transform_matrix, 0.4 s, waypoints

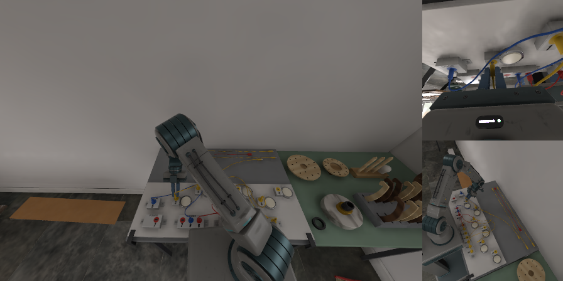R 355 305 72, -62 5 -78, -9 -100 0, 11. Base. Camera 5 145 785, 72 -5 -69, -7 -100 0
matrix: 0.778 -0.086 -0.622 0.355 -0.067 -0.996 0.053 0.305 -0.625 0.000 -0.781 0.072; gripper: 0.011
base: 0.000 0.000 0.000

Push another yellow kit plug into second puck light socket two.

matrix: 0.778 -0.087 -0.623 0.356 -0.067 -0.996 0.055 0.305 -0.625 -0.001 -0.780 0.058; gripper: 0.000
